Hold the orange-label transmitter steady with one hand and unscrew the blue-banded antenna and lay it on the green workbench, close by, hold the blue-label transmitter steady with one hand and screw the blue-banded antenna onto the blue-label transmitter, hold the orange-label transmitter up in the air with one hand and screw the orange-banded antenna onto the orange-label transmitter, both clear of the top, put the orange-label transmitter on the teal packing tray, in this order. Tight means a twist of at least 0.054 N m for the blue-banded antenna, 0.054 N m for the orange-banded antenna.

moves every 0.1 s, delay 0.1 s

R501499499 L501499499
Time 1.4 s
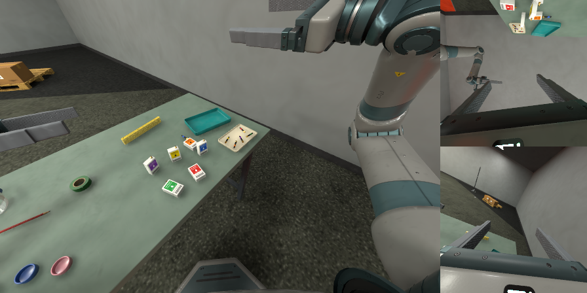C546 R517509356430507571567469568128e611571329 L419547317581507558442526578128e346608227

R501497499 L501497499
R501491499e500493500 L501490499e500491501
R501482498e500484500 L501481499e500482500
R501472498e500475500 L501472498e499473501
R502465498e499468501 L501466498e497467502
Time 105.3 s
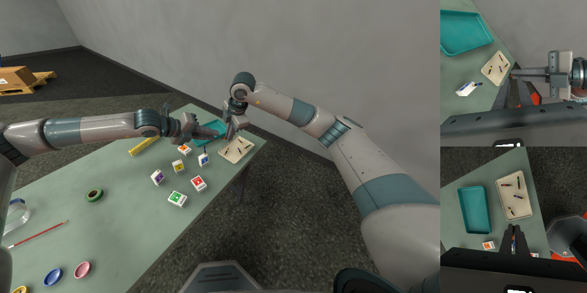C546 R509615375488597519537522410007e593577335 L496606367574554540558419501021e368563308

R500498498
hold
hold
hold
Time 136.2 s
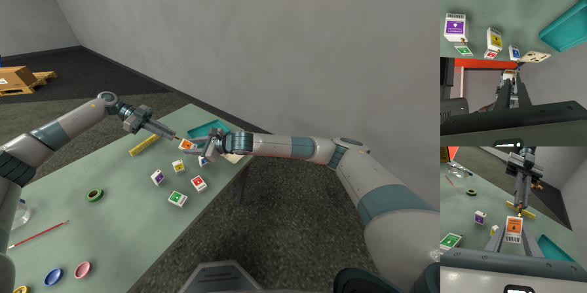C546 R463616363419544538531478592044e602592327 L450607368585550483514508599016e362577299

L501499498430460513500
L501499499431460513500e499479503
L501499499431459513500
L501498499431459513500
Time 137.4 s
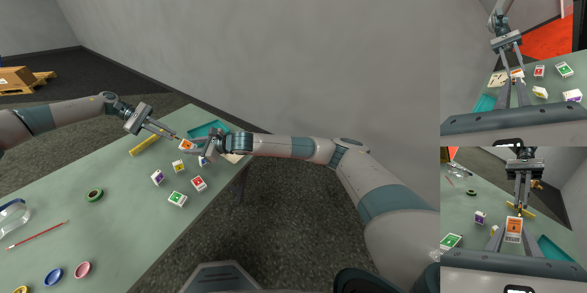C546 R463616363419544538531478592044e602592327 L450607368585549484466530411016e361555301

L501499499430460513500
L501499499430460513500
L501498499434462513500
L500498498452473510500
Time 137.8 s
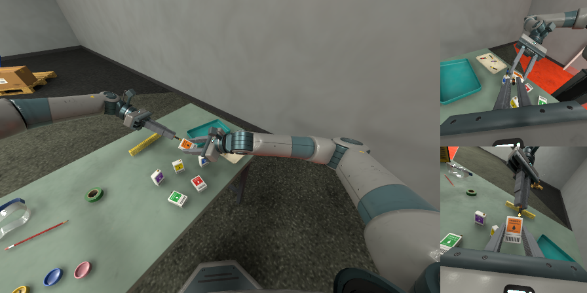C546 R463616363419544538531478592044e602592327 L450606368586549484509454411016e362547303

L501498499472484506484
L501499499
hold
hold
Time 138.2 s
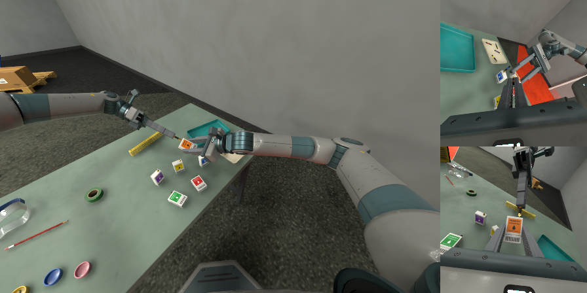C546 R463616363419544538531478592044e602592327 L450606368585550484528430434006e364542304

L501499498504502499500
L501499498522513496500
L501499498542525492500
L501499499558534489500e496523498
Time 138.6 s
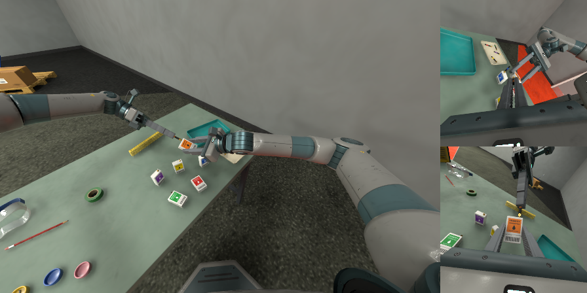C546 R463616363419544538531478592044e602592327 L450606368585550484522438425006e364543304

L501499499565538487500
L500499499568539487500
L501499499569540487500
L501499499569540486500
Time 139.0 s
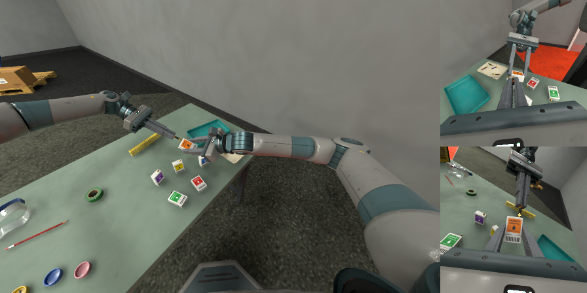C546 R463616363419544538531478592044e602592327 L450606368585550483480502402006e362550302

L501499499570540486500e499525498
L501499499570540486500
L501499499570540486500
L501499498569540486500
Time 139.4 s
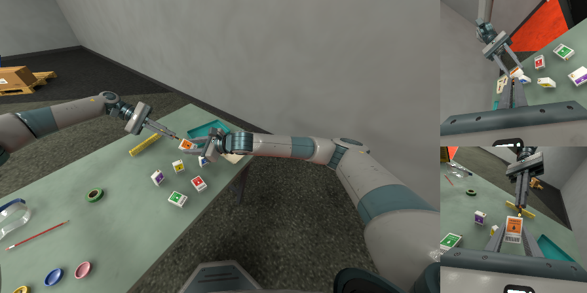C546 R463616363419544538531478592044e602592327 L450607368585550483450569448006e361559301

L501499499569540486500
L501498499569540486500
L501498499570540486500e503523499
L501498499570540486500
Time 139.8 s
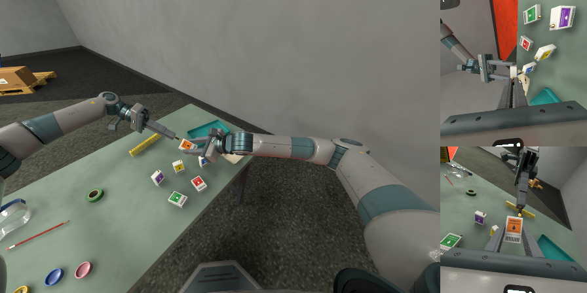C546 R463616363419544538531478592044e602592327 L450607368585550483457584533006e361567300

L501498499570540486500
L501498499569540486500
L501498499569540486500e507521502
L501499499569540486500
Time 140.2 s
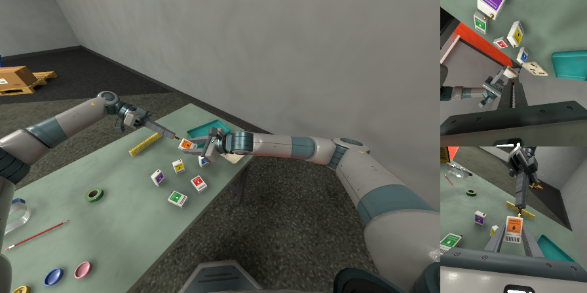C546 R463616363419544538531478592044e602592327 L450607368585550483497536593006e361573299

L501498499570541486500
L501499498570541486500
L501498498570541486500
L501499499569540486500e509519502
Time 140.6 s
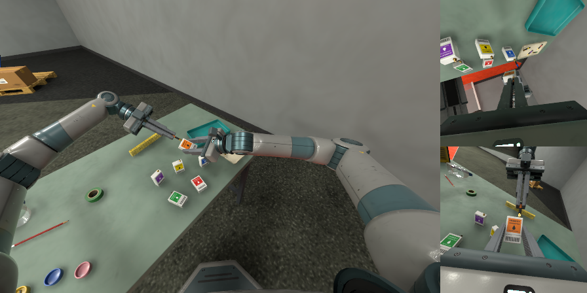C546 R463616363419544538531478592044e602592327 L450607368585550483539460583006e363580299

L501498499566538487500
L501498499548528491500
L500498498528516495510
hold
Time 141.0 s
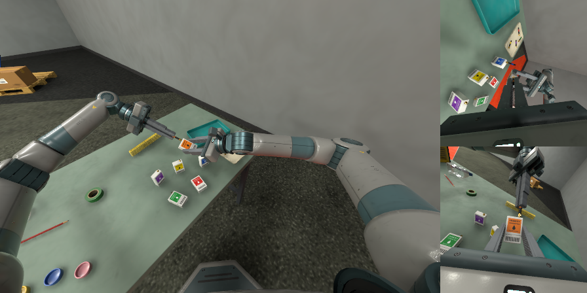C546 R463616363419544538531478592044e602592327 L450606368585550483552418523011e365585299

hold
L501499499
hold
hold
hold
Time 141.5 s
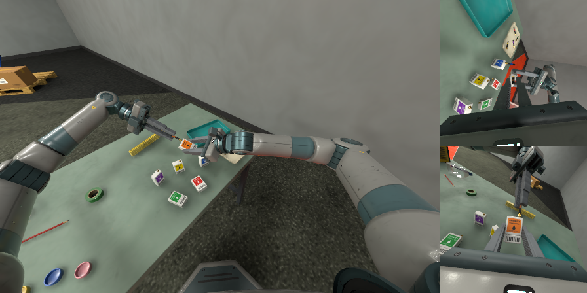C546 R463616363419544538531478592044e602592327 L450606368585550484552416516016e365586299

L502500499479488504500
L503501498457476508500
L504501498441466511500
L504501498434462512500e496482503
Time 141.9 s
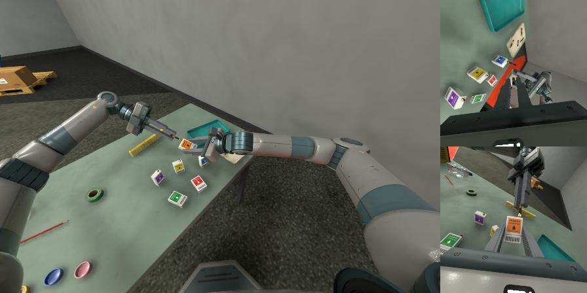C546 R463616363419544538531478592044e602592327 L450607368585549483551427545016e365585299

L504501498432460513500
L504500499431460513500
L505501499430460513500
L504501499430460513500
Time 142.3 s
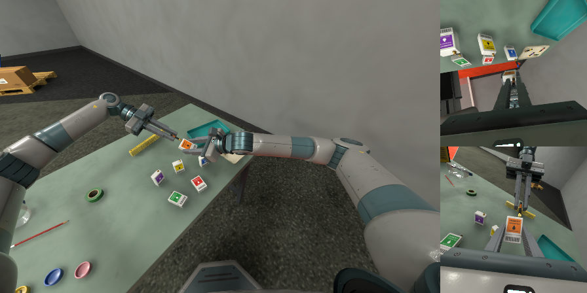C546 R463616363419544538531478592044e602592327 L452608368585549483525489596016e363579299

L504501499430459514500
L504501498431460514500e498478504
L504501498431460514500
L504501498431460513500
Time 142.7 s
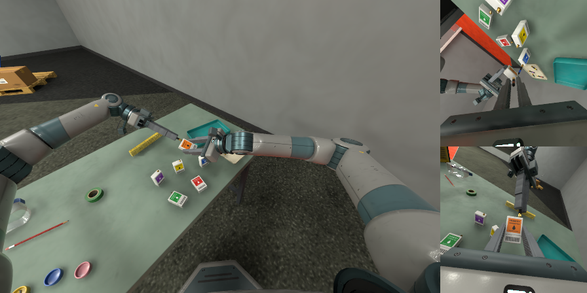C546 R463616363419544538531478592044e602592327 L453608367585549483480561577016e362573300

L504501498430459513500
L504501498430459514500
L504501498430460514500e504477508
L504501498431460514500e503475506
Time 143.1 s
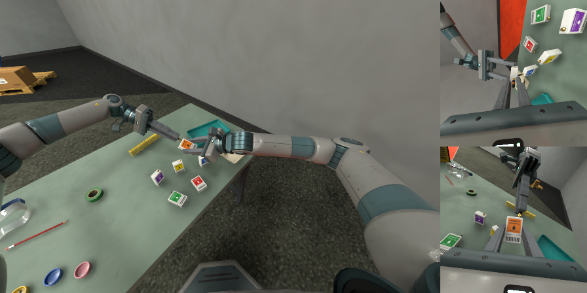C546 R463616363419544538531478592044e602592327 L454609367586549483450587499016e361566301

L505501498431460514500e505475508
L505502499431460514500e506477508
L504501499431460514500e507476509
Re501499500 L504501499430460514500e508476509
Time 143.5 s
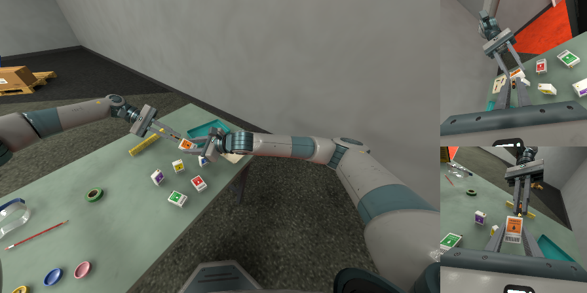C546 R463616363419544538531478592044e602592327 L455609367585549483458547423016e362558302

L504501498430460514500e509475508
L504501498430460514500e511476510
L504501498431460514500e512474510
L504501499434462513500e513476510
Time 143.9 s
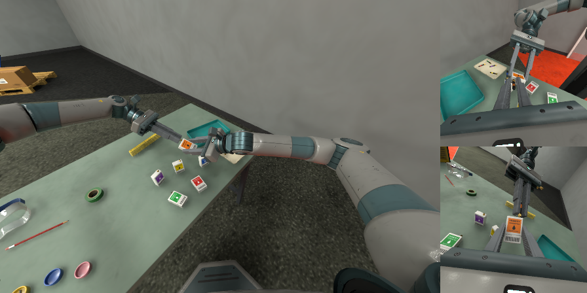C546 R463616363419544538531478592044e602592327 L456610367585549483497472404016e364550304

L503501499452472510500
L502500499472484506484
hold
L500499499
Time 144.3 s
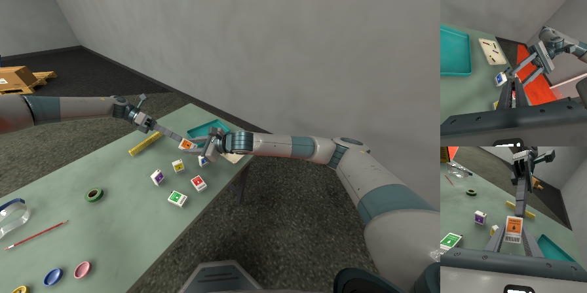C546 R463616363419544538531478592044e602592327 L457610367585550483527431433008e366543306

hold
L500499499504502499500
L501499499522512496500
L501499499542524492500
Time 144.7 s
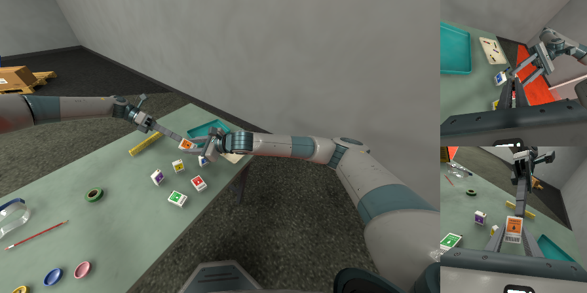C546 R463616363419544538531478592044e602592327 L457610367585549483526431433008e367543307

L500499499558533489500
L500499499565538487500
L500499499568539486500
Re500499500 L500499499569539486500e496528496
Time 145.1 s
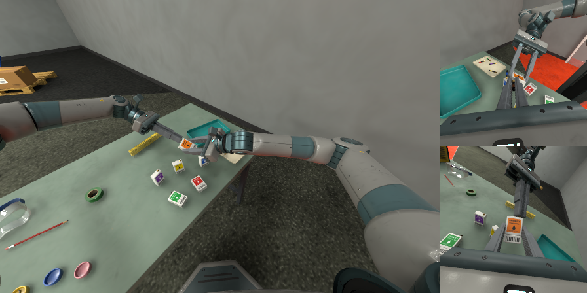C546 R463616363419544538531478592044e602592327 L457610367585550483490482402008e364550305

L500499499570540486500
L501499499570540486500
L501499499570540486500
L501499499569540486500
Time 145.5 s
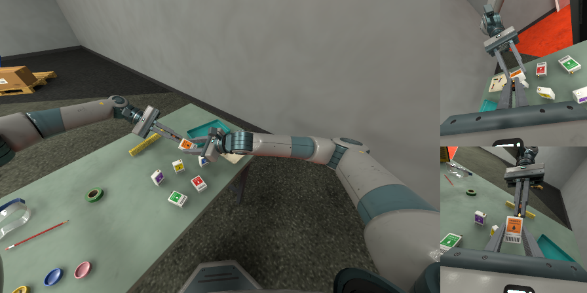C546 R463616363419545538531478592044e602592327 L457611367585550483454555431008e362558303

L500499499569540486500e502525499
L500499499569540486500
L500499499570540486500
L501499499570540486500
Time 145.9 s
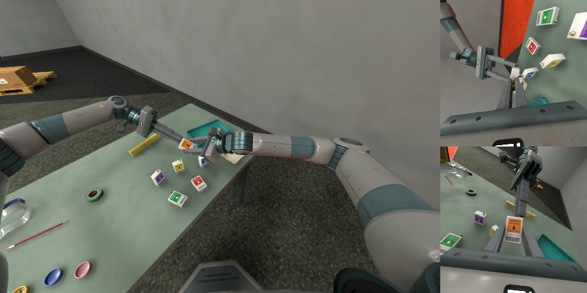C546 R463616363419545538531478592044e602592327 L457611367585550483452587511008e362566302

L501499499570540486500
L501499499569540486500e506523500
L501499499569540486500
L500499499569540487500
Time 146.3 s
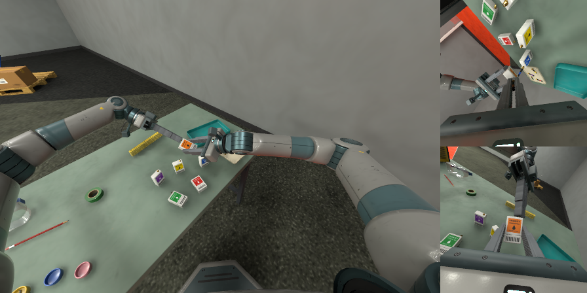C546 R463616363419545538531478592044e602592327 L457611367585549483486553584008e363574301

L500499499570540487500
L500499499570541487500
L501499499570541486500e509520502
L501498499570541486500
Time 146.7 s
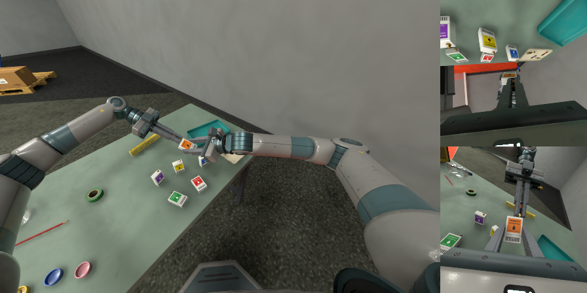C546 R463616363419544538531477592044e602592327 L457611367585549483530479593008e364581300

L501498499570541487500
L501498499566538488500
L501499499549528491500
L500499499528516495510
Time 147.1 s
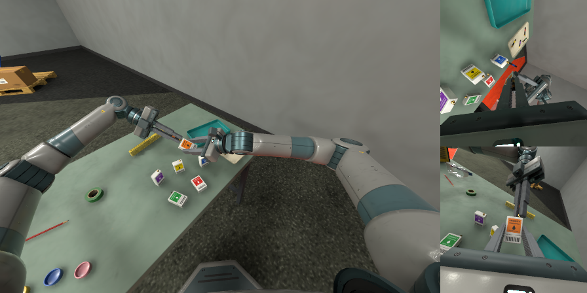C546 R463616363419544538531477592044e602592327 L457611367585550483552422535008e366587300

L500499499512507498508
hold
hold
hold
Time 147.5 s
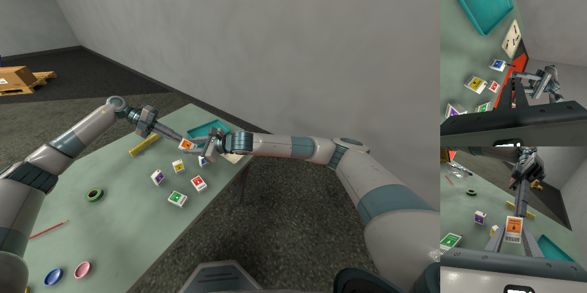C546 R463616363419544538531478592044e602592327 L457611367585550483552416517015e367589300

hold
L500498499
L495495500
L488492501
L483489502
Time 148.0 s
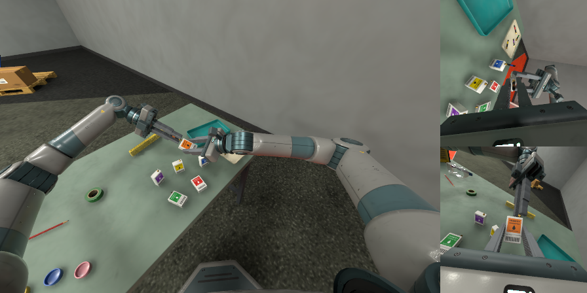C546 R463616363419544538531478592044e602592327 L456610367585550483552416517016e367589300

L482488502
L487491501
L493494500
hold
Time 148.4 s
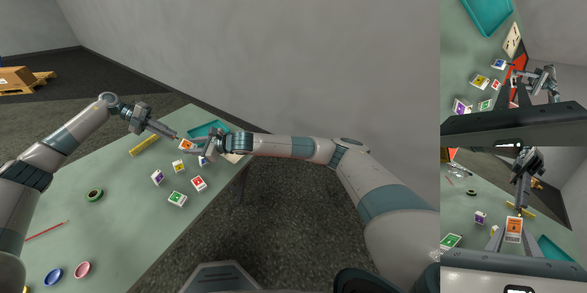C546 R463616363419544538531478592044e602592327 L451607368585550483552416517016e366587299

hold
hold
L498497500
L493494501500500500503
L485489502
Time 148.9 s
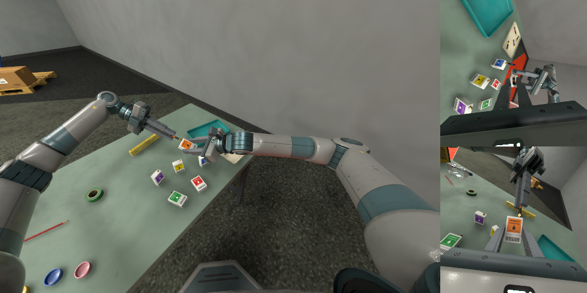C546 R463616363419544538531478592044e602592327 L450606368585550483552416517016e366586299

R501499499 L476484504500500500503
R502500503498503500500 L468479505
R503502508495506498500 L462477506
R506506519489512497500e488495507 L462477506
